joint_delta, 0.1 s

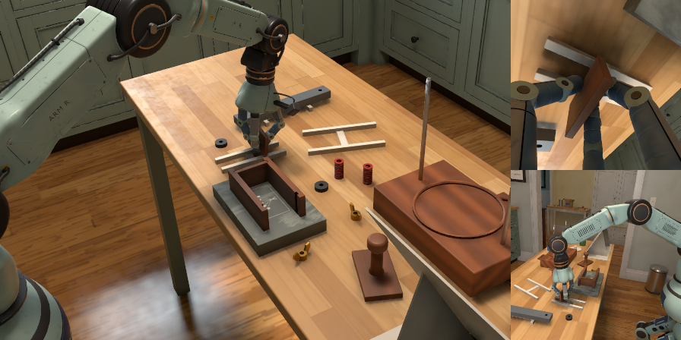R joints -33 52 61 -1 68 -153, 478 350 35, -17 -2 -99, -98 -11 17, 8, tips 0 -23 143, 5 -3 144, -5 -3 144. Torso joints 228. Base. Camera 221 -783 779, 18 80 -57, 96 -27 -8

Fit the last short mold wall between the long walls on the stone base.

R492461557480446516507t500501501i485498494m515498494 B500500500
